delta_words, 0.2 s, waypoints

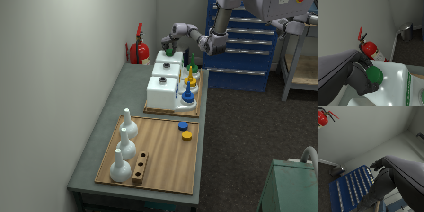R 695 904 1821, 10 77 63, -54 -49 68, 96, tips 15 -12 123, 26 105 124, 5 106 125, -16 106 122, -40 102 103. L 57 1033 1809, 0 100 -1, 60 -1 -80, 44, tips 14 -18 124, 23 -77 125, 5 -76 125, -12 -42 56, -28 -39 52. Base. Camera 1234, -1 63 77, 100 1 0

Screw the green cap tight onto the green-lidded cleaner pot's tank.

R right 0 tipaway 0t500500500i500500500r500500500 L down 1 near 1 tipaway 1 cw 27 tipright 1 close 15t505461487i498523495m500522493r500499499l500499499 B500500500
